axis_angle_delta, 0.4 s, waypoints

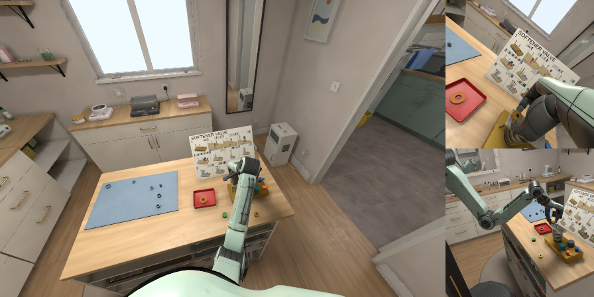R 485 -373 161, -1 1 -100, 95 -30 -1, 9, tips 19 37 148, 21 77 150, 8 54 76, -14 52 68. Camera 67 -45 860, 63 -40 -67, -54 -84 -1

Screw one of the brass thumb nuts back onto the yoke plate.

position: 0.0 0.0 0.4; rotation: -0.04 -0.01 -1.00 17.6; gripper: 0.0; thumb: 0.2 1.1 -0.3; index: 0.2 -1.2 -0.3; middle: 0.0 0.0 0.0; ring: 0.0 0.0 0.0
